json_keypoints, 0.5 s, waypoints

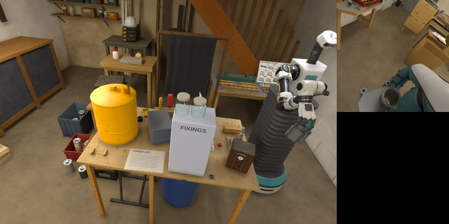R 606 -306 413, -3 11 -99, 100 -8 -4, 34, tips 15 21 124, 24 70 125, 7 71 126, -10 43 56, -22 42 51. Base. Camera 1456 -1053 1038, -82 -2 -57, -6 100 5
{"arm": {"points": [609.5, -318.8, 531.7, 578.4, -303.6, 413.6, 632.6, -307.9, 411.4], "thumb": [15.1, 21.3, 124.4], "index": [23.5, 70.1, 125.4], "middle": [6.6, 71.4, 125.5], "ring": [-10.0, 43.3, 55.6], "little": [-21.9, 42.0, 50.5]}, "base": [0.0, 0.0, 0.000]}

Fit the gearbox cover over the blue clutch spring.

{"arm": {"points": [488.0, -467.4, 470.3, 454.0, -448.0, 355.2, 490.6, -433.2, 353.6], "thumb": [17.6, 55.3, 112.4], "index": [21.6, 52.0, 119.6], "middle": [6.1, 54.7, 119.0], "ring": [-10.3, 42.7, 55.9], "little": [-21.4, 41.6, 50.9]}, "base": [-0.1, -0.1, 0.000]}
